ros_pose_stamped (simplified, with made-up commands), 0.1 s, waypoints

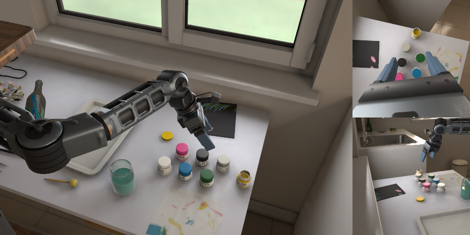R 539 -682 180, 11 -48 -87, -92 -38 9, 75. Camera -164 -840 932, 68 25 -68, 35 -94 0
pose: {position: {x: 0.5389, y: -0.6820, z: 0.1800}, orientation: {x: 0.809, y: -0.531, z: 0.184, w: 0.173}}
gripper: {position: 0.0750}

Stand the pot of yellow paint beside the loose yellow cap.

pose: {position: {x: 0.5326, y: -0.7470, z: 0.1316}, orientation: {x: 0.760, y: -0.577, z: 0.233, w: 0.189}}
